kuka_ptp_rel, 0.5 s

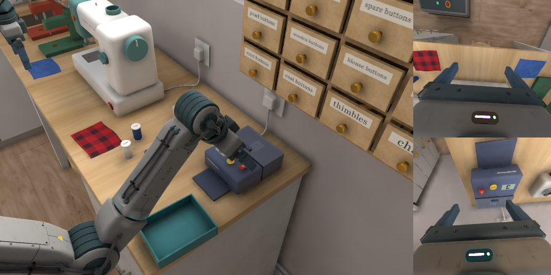R joints 43 10 91 10 -101 0, 748 -315 146, 53 0 -85, 0 100 0, 110. L joints -24 143 123 125 -42 30, 451 379 194, 0 0 -100, 0 100 0, 110. Torso joints 633. Camera 349 -729 729, 44 58 -68, 80 -60 0

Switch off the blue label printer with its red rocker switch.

R: PTP_REL {A1 0.18, A2 -0.16, A3 -0.39, A4 -0.17, A5 0.06, A6 -0.15}
R: GRIP(70.0)
L: PTP_REL {A1 -0.07, A2 -0.03, A3 -0.09, A4 0.04, A5 0.00, A6 -0.09}
